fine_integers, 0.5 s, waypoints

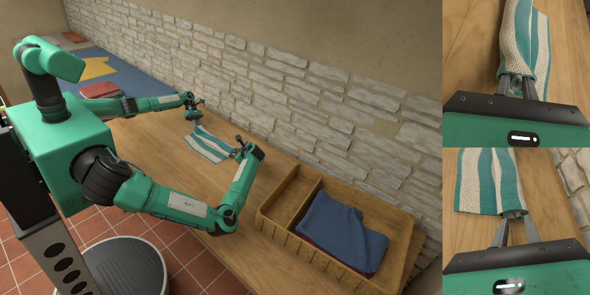R 747 -151 56, 31 76 -57, 88 -1 47, 29. L 750 159 36, -21 -76 -62, -94 0 33, 21. Base. Camera -72 -829 915, 56 55 -62, 72 -70 4
74720,-15081,5576,-16073,-20149,-12896,2947,75036,15871,3561,17323,-14776,4638,2117,0,0,0

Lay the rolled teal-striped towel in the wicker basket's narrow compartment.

74715,-15110,5565,-16072,-20152,-12902,2947,75089,17509,4328,17318,-14793,4642,2416,2,-23,-1
